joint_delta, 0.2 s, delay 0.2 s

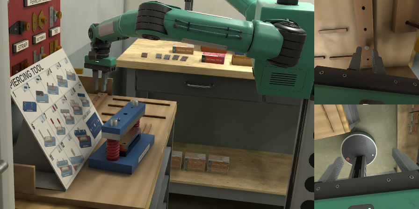R joints 120 51 -86 124 -59 101 -104, 409 -204 341, 0 1 -100, 0 -100 -1, 110. L joints 98 11 -113 67 -74 74 -51, 702 35 74, 0 -1 -100, 97 -23 0, 23. Torso joints 614. Base. Camera 253 1670 566, 13 -94 -31, -99 -16 6

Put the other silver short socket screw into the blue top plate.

L494498498497497496499500 B500500500
